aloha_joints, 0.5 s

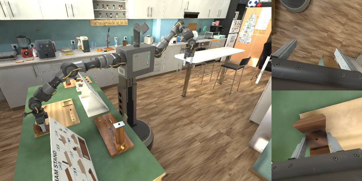R joints -17 96 -67 45 -10 50 3, 98 -898 903, 0 -1 -100, -99 14 0, 55. L joints -4 129 12 129 -67 33 142, 344 454 1190, 0 0 -100, 0 100 0, 110. Torso joints 795. Base. Camera 1117 -860 1638, -68 55 -48, 62 78 1
[-0.077, 2.258, 0.215, 2.249, -1.169, 0.580, 2.474, 1.00, -0.297, 1.667, -1.166, 0.782, -0.171, 0.868, 0.050, 0.50, 0.795, 0.000, 0.000, 0.000]

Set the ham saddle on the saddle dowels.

[-0.079, 2.258, 0.215, 2.248, -1.168, 0.580, 2.475, 1.00, -0.150, 1.949, -1.261, 1.335, -0.166, 0.606, 0.163, 0.42, 0.795, 0.000, 0.000, 0.000]
